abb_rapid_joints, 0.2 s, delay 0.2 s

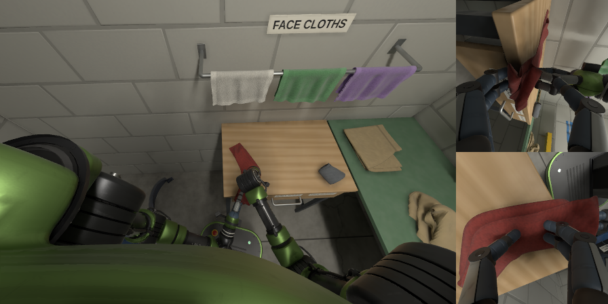R joints -41 -9 110 -33 -77 -125, 393 -25 820, 0 0 -100, -97 24 0, 37, tips 0 -27 145, 12 27 146, -12 26 147. L joints -91 -18 75 -116 -100 -58, 308 7 822, 97 -13 -23, 23 -3 97, 69, tips 0 44 146, 12 -43 147, -12 -43 146. Torso joints 648. Base. Head 14 60. Camera 96 17 1638, 49 12 -87, 24 -97 0
T_ROB_R: MoveAbsJ [-41.1,-9.0,110.2,-32.6,-77.4,-124.6], vmax, fine, tool0;
T_ROB_R: g_MoveTo 36.5;
T_ROB_R: Set_thumb [0.0,-27.4,145.3];
T_ROB_R: Set_index [11.5,26.5,146.4];
T_ROB_R: Set_middle [-11.5,25.8,146.8];
T_ROB_L: MoveAbsJ [-91.4,-18.4,75.3,-115.9,-99.6,-57.7], vmax, fine, tool0;
T_ROB_L: g_MoveTo 69.4;
T_ROB_L: Set_thumb [0.0,43.8,145.6];
T_ROB_L: Set_index [11.5,-42.6,146.6];
T_ROB_L: Set_middle [-11.5,-42.8,146.4];
Set_torso [648.4];
Set_base [0.0,0.0,0.0];
Set_head [13.9,60.0];

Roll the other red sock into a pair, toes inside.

T_ROB_R: MoveAbsJ [-41.2,-9.0,109.9,-32.7,-77.2,-124.5], vmax, fine, tool0;
T_ROB_R: g_MoveTo 39.0;
T_ROB_R: Set_thumb [0.0,-27.3,145.9];
T_ROB_R: Set_index [11.5,28.4,147.5];
T_ROB_R: Set_middle [-11.5,27.5,147.4];
T_ROB_L: MoveAbsJ [-91.8,-18.1,74.6,-115.6,-100.1,-57.5], vmax, fine, tool0;
T_ROB_L: g_MoveTo 55.7;
T_ROB_L: Set_thumb [0.0,35.8,145.6];
T_ROB_L: Set_index [11.5,-34.8,146.6];
T_ROB_L: Set_middle [-11.5,-35.0,146.4];
Set_base [0.1,0.0,0.0];
